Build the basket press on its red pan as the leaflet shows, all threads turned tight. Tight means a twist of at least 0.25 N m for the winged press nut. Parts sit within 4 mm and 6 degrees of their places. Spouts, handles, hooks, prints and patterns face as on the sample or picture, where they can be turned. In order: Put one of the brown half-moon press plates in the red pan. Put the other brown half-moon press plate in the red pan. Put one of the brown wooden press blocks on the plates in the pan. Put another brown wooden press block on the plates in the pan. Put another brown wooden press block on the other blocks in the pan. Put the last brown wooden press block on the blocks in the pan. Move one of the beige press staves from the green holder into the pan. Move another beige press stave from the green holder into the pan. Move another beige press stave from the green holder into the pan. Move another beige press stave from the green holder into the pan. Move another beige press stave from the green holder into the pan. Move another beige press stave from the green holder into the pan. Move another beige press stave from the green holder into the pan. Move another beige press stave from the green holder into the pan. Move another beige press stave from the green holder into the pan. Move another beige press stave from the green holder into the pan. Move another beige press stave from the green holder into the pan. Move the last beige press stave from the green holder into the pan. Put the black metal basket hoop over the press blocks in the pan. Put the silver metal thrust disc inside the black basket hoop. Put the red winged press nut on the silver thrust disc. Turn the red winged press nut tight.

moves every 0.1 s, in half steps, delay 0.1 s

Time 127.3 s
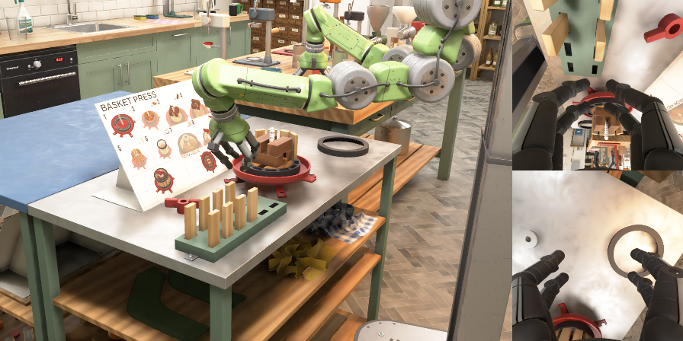C521 R551607729501598519600501490089t519448647i518553647m482553647r482448647e613570679 L493618578522588541412501547021t518518646i518482647m482482646r482518646e558565564

L488536470497510502500
L497534492497504502500t500498500i500503500m500502500r500498500
L503524501t500495500i500505500m500505500r500496500
L504512502i500505500r500496500
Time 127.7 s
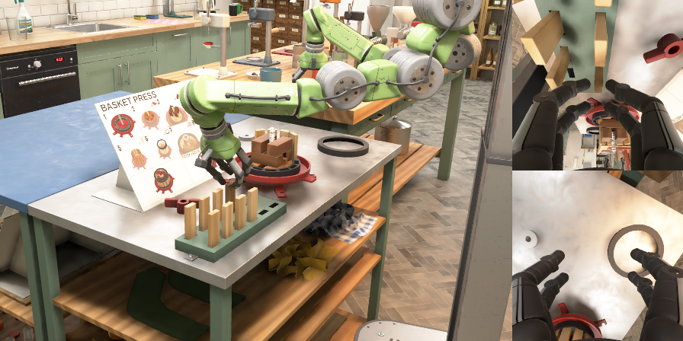C521 R551607729501598519600501490089t519448647i518553647m482553647r482448647e613570679 L491626572525589539415500553016t518516646i518484647m482484646r482516646e551564561

L501504502t500495500i500505500m500505500r500496500
Lt500495500i500505500m500505500r500496500
Lt501500500i500502500m500505500r500496500
Lt500501500i500500499m500505500r500495500
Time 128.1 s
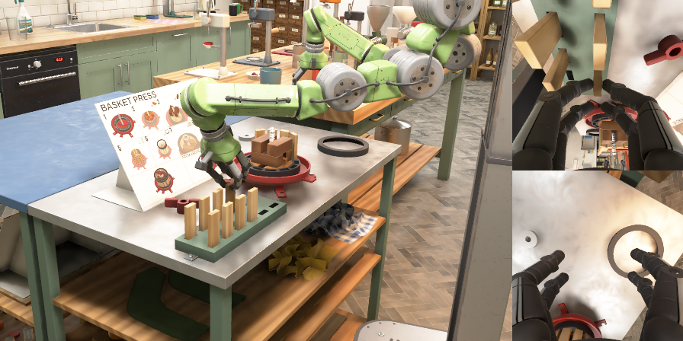C521 R551607729501598519600501490089t519448647i518553647m482553647r482448647e613570679 L490627572524589538415500553009t518512647i518487647m482489647r482512646e551565561

Lm500505500r500495500
Lm500505500r500495500
Lr500495500
Lt500493497i500510497m500509496r500492496
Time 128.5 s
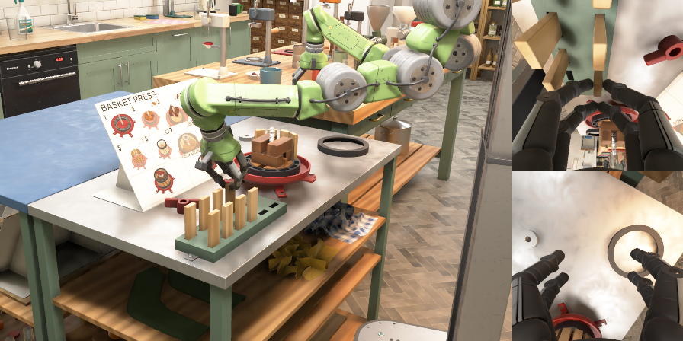C521 R551607729501598519600501490089t519448647i518553647m482553647r482448647e613570679 L490627572524589538415500553011t518514647i518487646m482494647r482507647e551565561

Lt500486494i500519492m500517490r500483490
Lt500482492i500525488m500524486r500477486
L506496501
hold
hold
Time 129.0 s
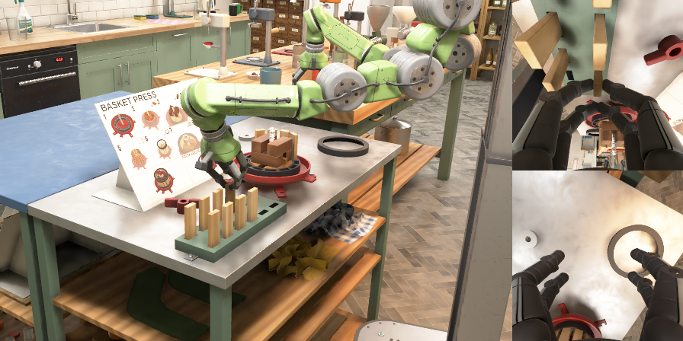C521 R551607729501598519600501490089t519448647i518553647m482553647r482448647e613570679 L491626572524589538415500553006t518511646i518489646m482495646r482506646e552565562

hold
L503484501
L503470501
L505460504
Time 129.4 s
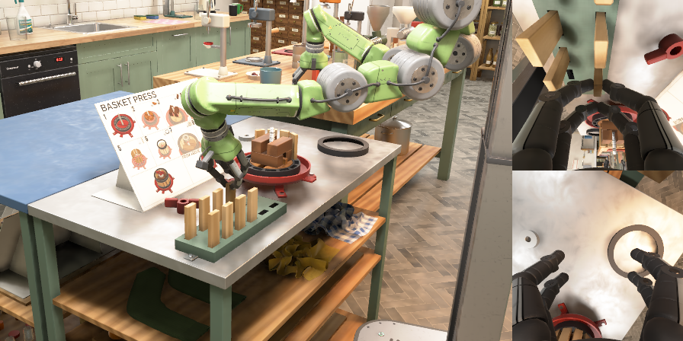C521 R551607729501598519600501490089t519448647i518553647m482553647r482448647e613570679 L491624572524589538415500553006t518511646i518489646m482495646r482506646e552564562

L508456509500498500500
L521458529500494500500
L536466553500490500500
L550474575500484500500
